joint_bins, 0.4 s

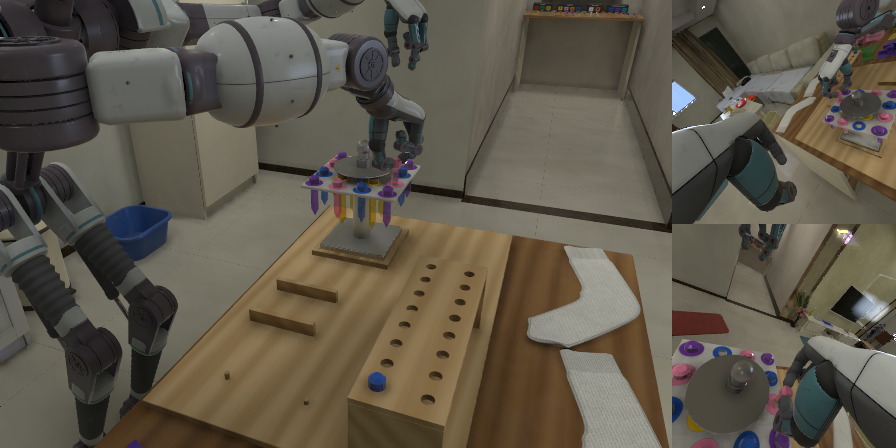R joints 120 23 -92 88 90 -48 3, 783 150 210, 1 7 -100, 45 89 6, 6, tips 24 40 133, 27 76 135, 9 56 78. L joints 84 78 -32 105 90 -77 -2, 672 482 347, 1 0 -100, -91 42 -1, 17, tips 22 -32 153, 23 -85 155, 9 -54 93. Torso joints 412. Base. Camera 1095 -751 571, -39 80 -45, 90 44 -1

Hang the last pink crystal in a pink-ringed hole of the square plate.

123 127 125 127 123 133 128 0 128 128 128 128 128 128 128 128 128 129 128 128 128 128 127 128 36 128 128 128 128 128 128 128 128 128 127 128 128 128
